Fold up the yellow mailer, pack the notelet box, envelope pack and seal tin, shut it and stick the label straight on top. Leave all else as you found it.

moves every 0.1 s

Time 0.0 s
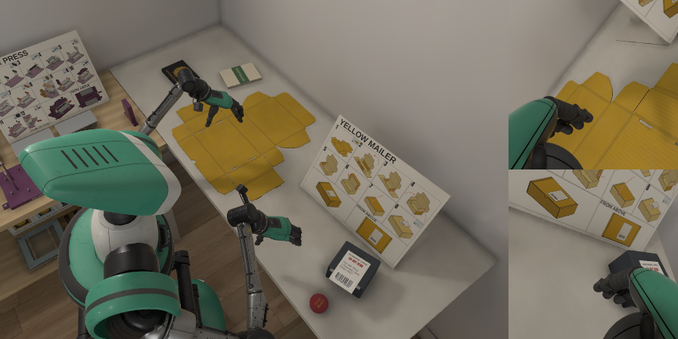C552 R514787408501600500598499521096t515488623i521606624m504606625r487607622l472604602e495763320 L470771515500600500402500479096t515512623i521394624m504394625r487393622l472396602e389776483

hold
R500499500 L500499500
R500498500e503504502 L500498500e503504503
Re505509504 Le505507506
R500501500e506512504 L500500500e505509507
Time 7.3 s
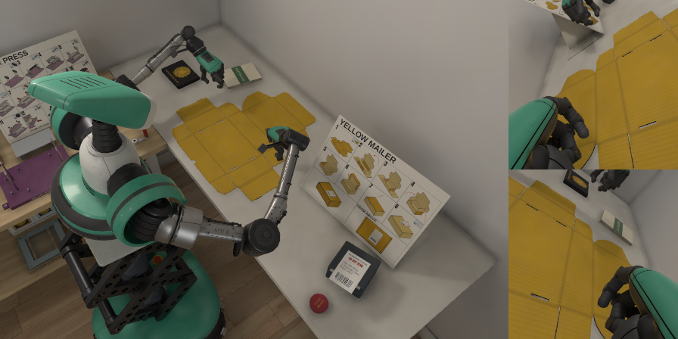C552 R515787497495599513465486593029t516516607i516578607m506543574r490540566l479539560e499758393 L458787578510599490425514565030t516484607i516422608m506456574r490459566l479461559e379763547

R511527510500496500500 L518528504500504500500
R510532511 L516532505
R509533511500500499500 L515533505501500499500
R506524508 L510524503
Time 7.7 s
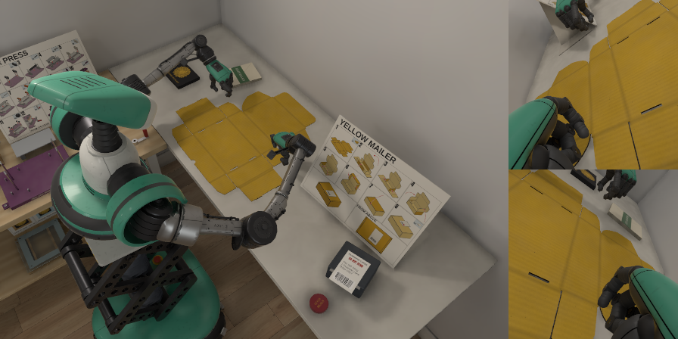C552 R520800501494599512462486591029t516516607i516578607m506543574r490540566l479539560e497761401 L465800580510599490428514568030t516484607i516422608m506456574r490459566l479461559e389762545

R502510504 L504510501501500500500
hold
hold
hold
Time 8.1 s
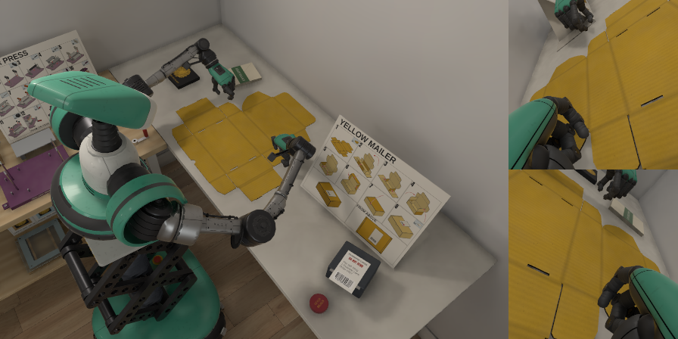C552 R520803502495599513462486591029t516516607i516578607m506543574r490540566l479539560e496762402 L466803580510599490428514568030t516484607i516422608m506456574r490459566l479461559e390762544

hold
R499508502 L502508498
R497516503 L504516495
R496520504 L505520494
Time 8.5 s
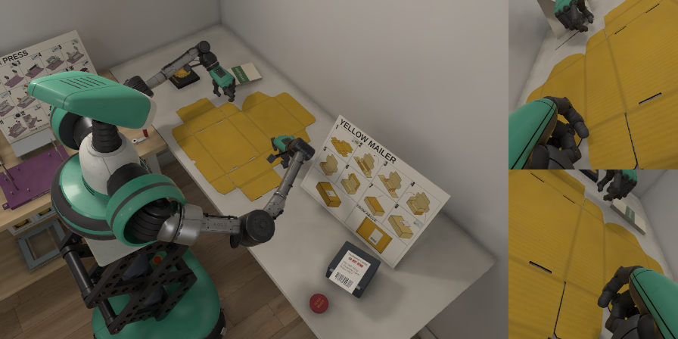C552 R520806503495599513462486591029t516516607i516578607m506543574r490540566l479539560e495763403 L467807579510599490428514568030t516484607i516422608m506456574r490459566l479461559e391763544

R497518503e498504503 L504518495
R498511502 L502511496
hold
hold
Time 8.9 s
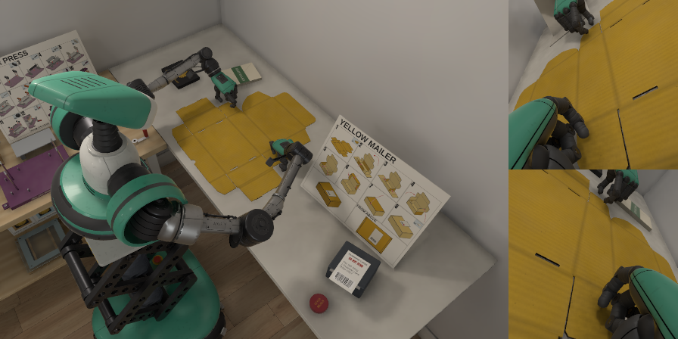C552 R519812504495599513462486591029t516516607i516578607m506543574r490540566l479539560e495765404 L468812578510599490428514568030t516484607i516422608m506456574r490459566l479461559e391765542

L500500500
R500500500
L500500500
hold
R499501500 L499501500
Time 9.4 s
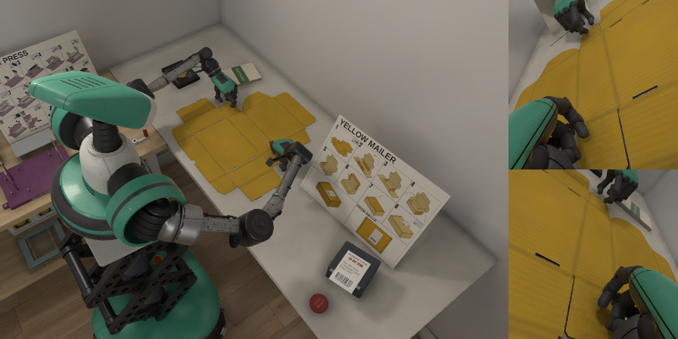C552 R519812504495599513462486591029t516516607i516578607m506543574r490540566l479539560e495765404 L468812578510599490428514568030t516484607i516422608m506456574r490459566l479461559e391765542

R499502500 L500502499
R500503500 L500503499
R500504500 L500504499
R499504500 L500504500
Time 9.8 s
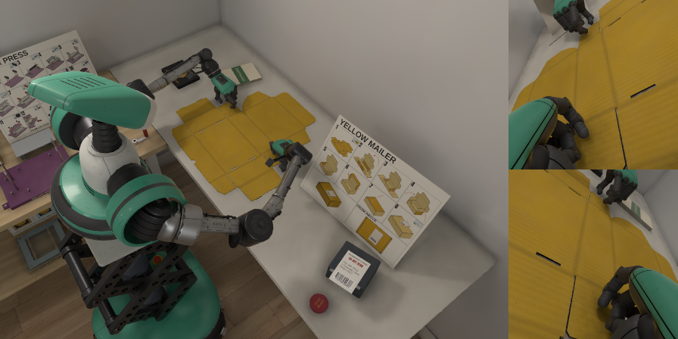C552 R519812504495599513462486591029t516516607i516578607m506543574r490540566l479539560e495765404 L468813577510599490428514568030t516484607i516422608m506456574r490459566l479461559e391765542

R499505500 L501504500
L501504500
R499504501t500499500 L501504500
R498503503 L502504498t499500500
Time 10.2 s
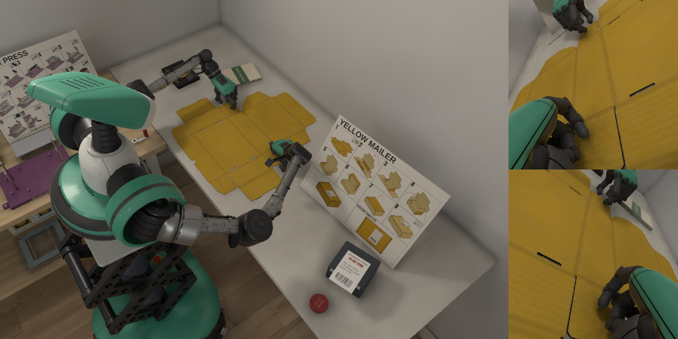C552 R519812504496599513462487591029t515516607i516578607m506543574r490540566l479539560e494765404 L468814577510599491428514568029t516484607i516422608m506456574r490459566l479461559e392765542

R497503504 L503503496
R497503505 L503503496t499501500
R497502505t501500500 L503502496
R497502505 L503502495
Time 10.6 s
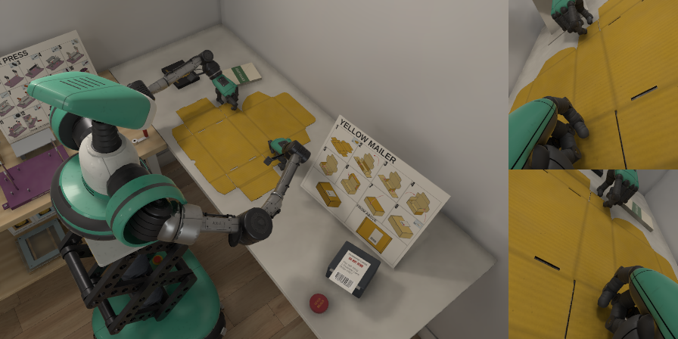C552 R518812506495599512462487591030t515516607i516578607m506543574r490540566l479539560e494765405 L470814576510599491428513568030t515484607i516422608m506456574r490459566l479461559e392766542

R497502504 L504502495
R500502499 L506503492t501500500
R503502494 L508503488
R506502491 L510503486t502498500
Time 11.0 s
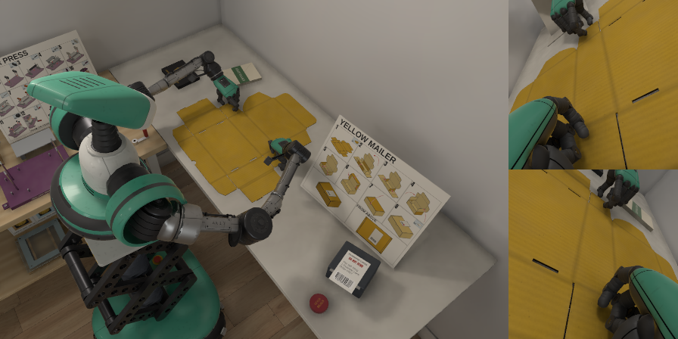C552 R518812505495599512462487591031t516515607i516578607m506543574r490540566l479539560e494765405 L471813574510599491428513568032t515486607i516422608m506456574r490459566l479461559e391767541

R507502490t501502499 L511502486t502497499
R507502491 L510502486t502496499
R506502491 L510502486
R505502491t501502499 L510502485t502496499
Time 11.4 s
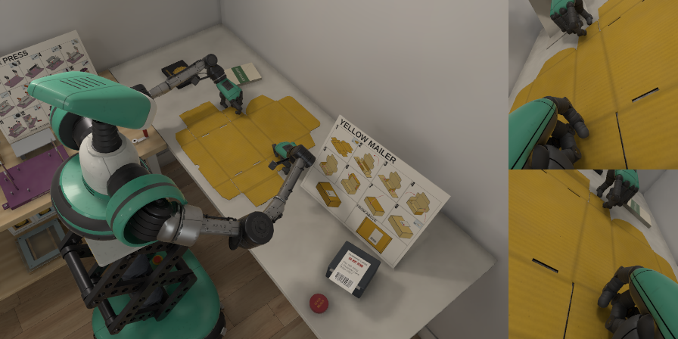C552 R522812501495599513462487591031t516515607i516578607m506543574r490540566l479539560e495765402 L474813569510599491428513568031t515486607i516422608m506456574r490459566l479461559e392769540

R505502491 L510502485
R505502491t501503499 L510502485
R506502491 L511502485t502495498
R506501491 L511502485
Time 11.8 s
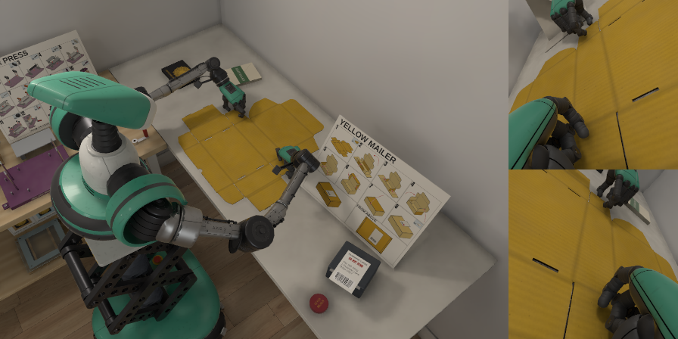C552 R525812496496599513462487591030t516515607i516578607m506543574r490540566l479539560e495765399 L477813565510599491428513568031t516485608i516422608m506456574r490459566l479461559e392770538

R505501492 L511502485
R505502492 L511502485
R505502492 L511502485
R505502492 L510502484t501495498
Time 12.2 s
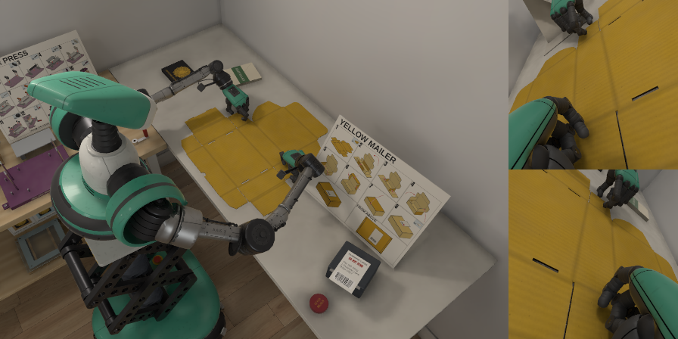C552 R528812491496599512462487591030t516515607i516578607m506543574r490540566l479539560e496765396 L481813560510599491428513568030t516484607i516422608m506456574r490459566l479461559e393772537

R505502493t501503498 L510502485
R502502496 L508502489
hold
Rt501503499
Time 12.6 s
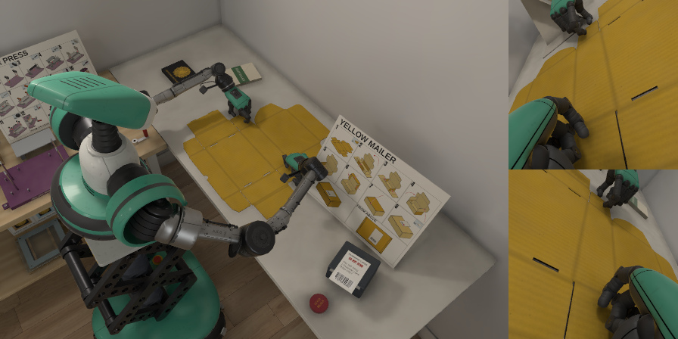C552 R531812488495599512462487591030t516516607i516578607m506543574r490540566l479539560e496764395 L483814557510599491428513568030t516484607i516422608m506456574r490459566l479461559e394772536

hold
R497500503 L503501495
R497496504 L504497495
R496491504 L504491494t502496498
R495484506 L505483493t502496497
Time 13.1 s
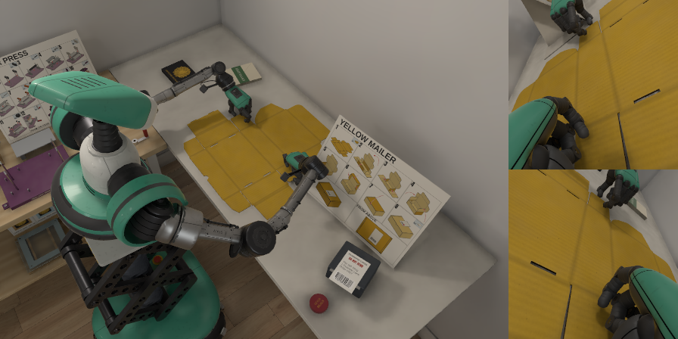C552 R531810488495599512462487591031t516515608i516578607m506543574r490540566l479539560e496764394 L483811557509599491428513568030t516484608i516422608m506456574r490459566l479461559e394772536

R492478509t501504497 L506479491
R490476513 L508477487t501496497
R487477517t501505497 L511478483
R485480520 L514481480
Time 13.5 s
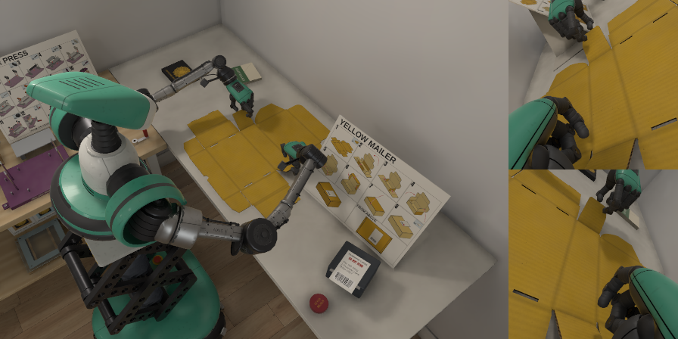C552 R528799492496599513462487591029t516517606i516578607m506543574r490540566l479539560e497761395 L486800553510599491428513568027t516481606i516422608m506456574r490459566l479461559e395771537

R484485522 L516485478
R484491523502500502500 L516490478498500499500t501501499
R485495523504500503500 L516493479496500497500t501502500
R486499520509500504500t500498500 L515497481493500493500t501503501
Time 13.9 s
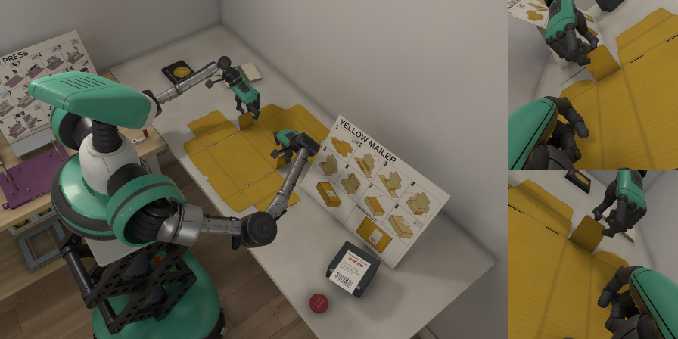C552 R521795502493598517462482591026t517520605i516578607m506543574r490540566l479539560e497761400 L492795544513598488428518568026t517480605i516422608m506456574r490459566l479461559e398771535

R489499517514500506500e494511499 L512500484490500489500t500504501
R490501513515500507500t499497500 L509502486489500487500
R492503511516501507500t499497500 L507503488488499487500t499503500
R492506510516501507500t499497500 L506506489488500488500
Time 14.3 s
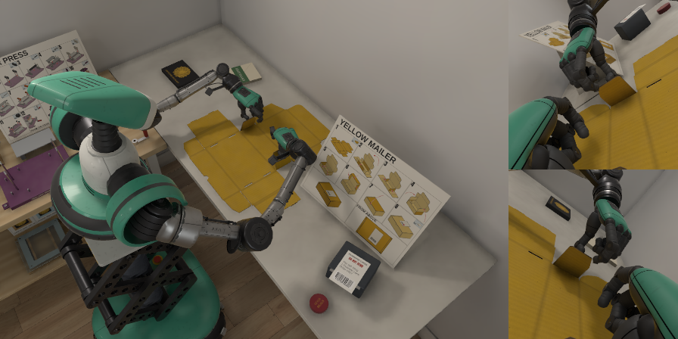C552 R517795508484591538465458584028t516518606i516578607m506543574r490540566l479539560e494767400 L497796537530591471434542562030t517484607i516422608m506456574r490459566l479461559e397776530

R493509509516500506500t500497500 L506509491489500488500
R493515508515500506500 L506514491489500488500
R494520506513501506500t500498500 L504520492490500489500
R495522504510500505500 L503522494493500492500
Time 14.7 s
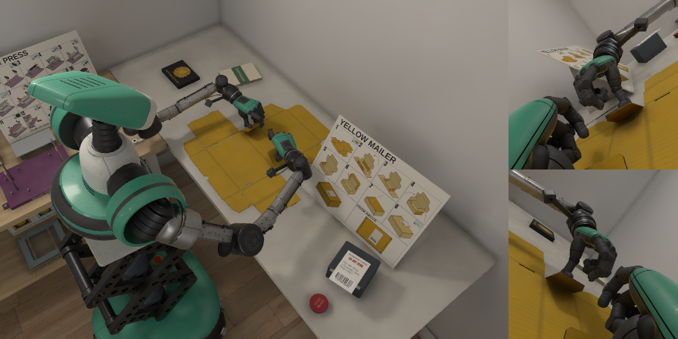C552 R514801512477579556470439573030t516516607i516578607m506543574r490540566l479539560e488775401 L499802534544579458442561554030t516484607i516422608m506456574r490459566l479461559e397781525

R497520502507500503500 L502521497495500495500
R499513501 L501513498
L500505499t499501500
L500504499500500500500
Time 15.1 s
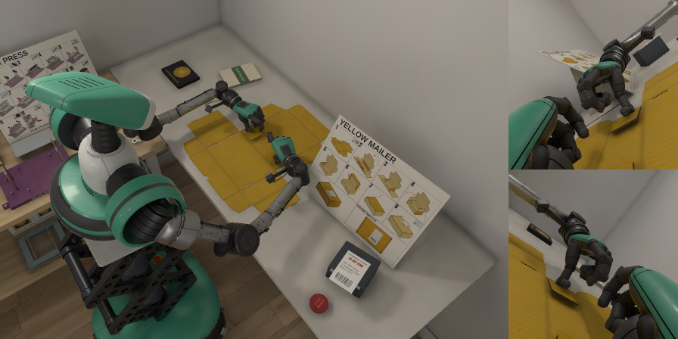C552 R514804512476577559470436571030t515516607i516578607m506543574r490540566l479539560e485778403 L500805533547577456444564553030t515484607i516422608m506456574r490459566l479461559e398782523

hold
hold
L501504500
Le495497509
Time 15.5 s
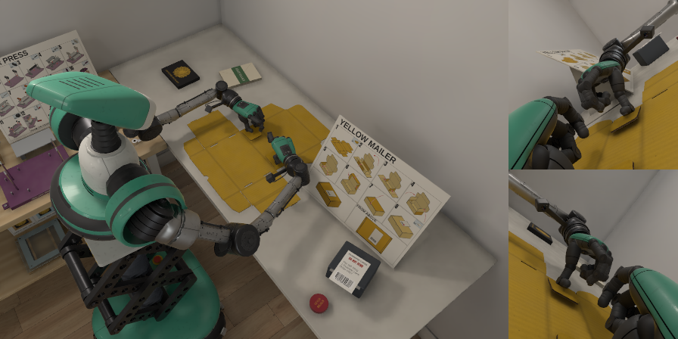C552 R514804512476577559470436571029t515516607i516578607m506543574r490540566l479539560e485778402 L500805533547577456444564553030t515484607i516422608m506456574r490459566l479461559e398782523

Lt501502500e489493517
Rt501498500 L501504501e488490519
Le490489518
L500504501t501502499e491488517
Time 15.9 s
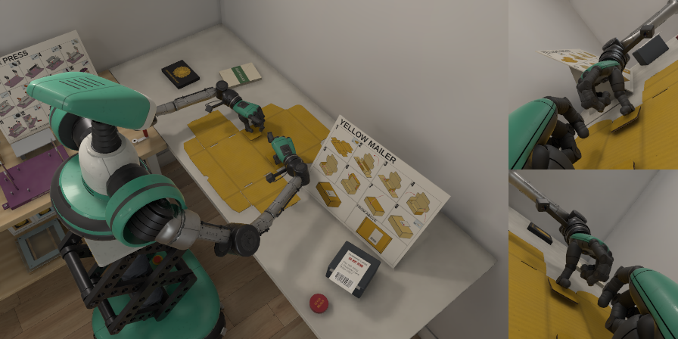C552 R514804512476577559470436571029t516516607i516578607m506543574r490540566l479539560e485778402 L500806533546577456444564553030t516484607i516422608m506456574r490459566l479461559e394778531

Rt501497500 Le493487516
L500503501e494486515
Le495485514
Le497484513
